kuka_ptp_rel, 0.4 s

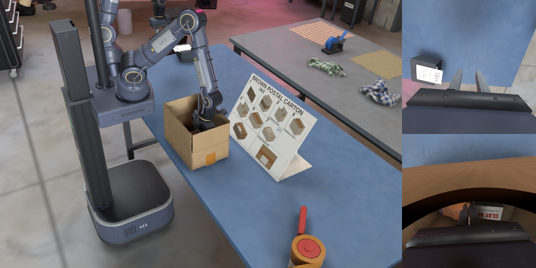R joints 20 39 -44 110 21 41 -75, 240 -447 66, -18 22 -96, 3 -97 -23, 3. L joints -21 21 -38 112 -9 46 -99, 401 303 213, 1 0 -100, -100 0 -1, 31. Torso joints 590. Base. Camera -367 -1591 1083, 38 69 -61, 88 -47 1

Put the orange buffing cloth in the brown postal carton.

R: PTP_REL {A1 -1.52, A2 -1.08, A3 -1.33, A4 0.82, A5 -0.83, A6 -1.41, A7 0.90}
R: GRIP(25.3)
